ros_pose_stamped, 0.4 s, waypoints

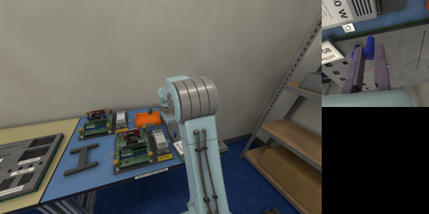R 538 -19 78, 0 0 -100, 100 -1 0, 15. Camera 26 160 528, 82 -23 -53, -28 -96 0
pose: {position: {x: 0.5378, y: -0.0192, z: 0.0781}, orientation: {x: -0.709, y: -0.705, z: -0.002, w: 0.000}}
gripper: {position: 0.0150}

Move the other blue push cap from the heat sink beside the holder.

pose: {position: {x: 0.5489, y: -0.0611, z: 0.0542}, orientation: {x: -0.709, y: -0.705, z: -0.001, w: -0.001}}
gripper: {position: 0.0002}
